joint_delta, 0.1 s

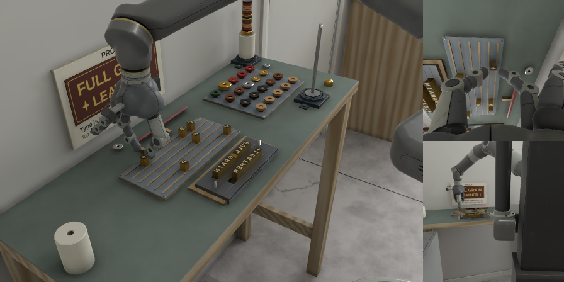R joints -38 52 15 64 -35 74 18, 561 507 64, 6 2 -100, 96 26 6, 20, tips 0 -23 176, 30 122 159, 0 21 178, -30 123 159. Torso joints 803. Base. Camera -170 885 631, 64 -51 -57, -64 -77 -3

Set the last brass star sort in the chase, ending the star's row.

R501507500503501488500501t500500500i500503498m500499499r500503498
